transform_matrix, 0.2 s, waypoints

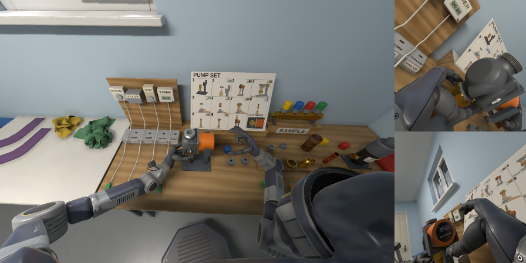R 422 -263 201, 27 96 0, 68 -19 71, 89, tips 15 -5 124, 24 99 125, 6 98 126, -10 40 66, -21 39 59. L 472 -76 131, -3 -100 0, -100 3 0, 60, tips 15 -9 125, 24 -84 126, 6 -84 126, -10 -40 66, -21 -40 59. Base. Head -14 49. Camera 109 -19 693, 64 -16 -75, -25 -97 0
right matrix: -0.681 0.681 0.267 0.422 0.187 -0.190 0.964 -0.263 0.707 0.707 0.002 0.201; gripper: 0.089; thumb: 0.015 -0.005 0.124; index: 0.024 0.099 0.125; middle: 0.006 0.098 0.126; ring: -0.010 0.040 0.066; little: -0.021 0.039 0.059
left matrix: -0.002 -1.000 -0.028 0.472 -0.003 0.028 -1.000 -0.076 1.000 -0.001 -0.003 0.131; gripper: 0.060; thumb: 0.015 -0.009 0.125; index: 0.024 -0.084 0.126; middle: 0.006 -0.084 0.126; ring: -0.010 -0.040 0.066; little: -0.021 -0.040 0.059
base: 0.000 0.000 0.000
head: -0.250 0.851

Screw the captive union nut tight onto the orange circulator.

right matrix: -0.682 0.681 0.266 0.422 0.187 -0.190 0.964 -0.263 0.707 0.707 0.003 0.201; gripper: 0.088; index: 0.024 0.098 0.125
left matrix: 0.002 -0.963 -0.270 0.474 0.002 0.270 -0.963 -0.076 1.000 0.001 0.002 0.132; thumb: 0.015 -0.010 0.125
